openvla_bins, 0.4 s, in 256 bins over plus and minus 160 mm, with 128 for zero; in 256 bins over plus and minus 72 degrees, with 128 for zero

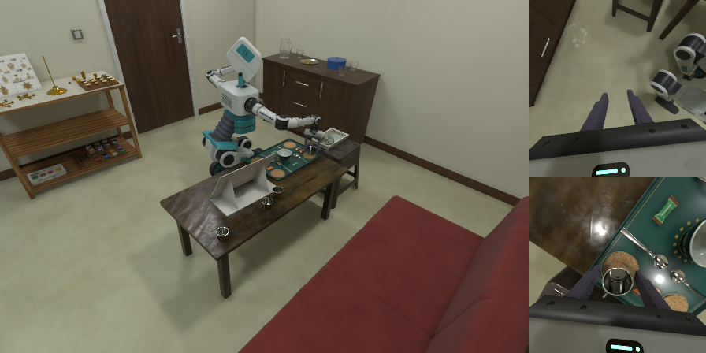R 356 -199 2290, -2 81 59, -96 -19 23, 80. L -140 -767 2775, 24 81 53, -20 58 -79, 45. Base. Camera 1245, 2 -81 -59

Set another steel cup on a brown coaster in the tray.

108 165 57 115 137 141 183 128 128 128 128 128 128 89 128 128 128
